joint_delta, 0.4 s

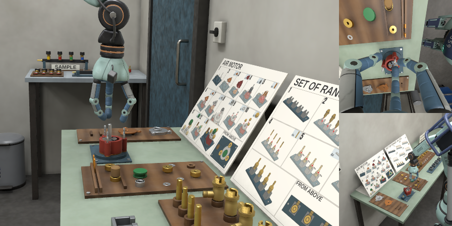R joints 8 7 124 5 44 -156, 349 -36 130, -4 5 -100, -81 58 6, 29, tips 0 -42 147, 11 7 147, -12 7 147. Torso joints 277. Base. Camera 225 -1052 364, 27 94 -22, 96 -26 4

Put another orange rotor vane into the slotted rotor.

R598500571502406821499t500501500i500500500m500500500 B500500500
